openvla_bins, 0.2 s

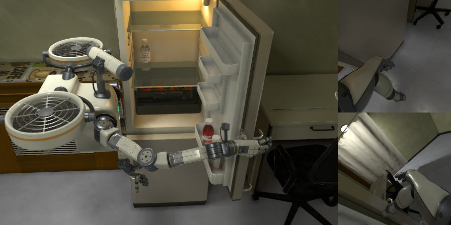R 357 95 1300, 48 -35 80, 87 28 -40, 96, tips 15 -12 123, 21 106 124, 4 106 125, -13 107 122, -28 104 102. L -172 480 2006, 19 98 9, -49 18 -85, 88, tips 15 4 124, 21 -98 125, 4 -98 125, -12 -98 122, -28 -98 105. Camera 2011, 0 -82 -57

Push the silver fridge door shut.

128 128 128 128 128 128 255 128 128 128 128 128 128 128 128 128 128 128 128 128 128 128 81 133 151 129 128 152 233 128 128 128 128 128 128 128 128 128 128 128 128 128 128 128
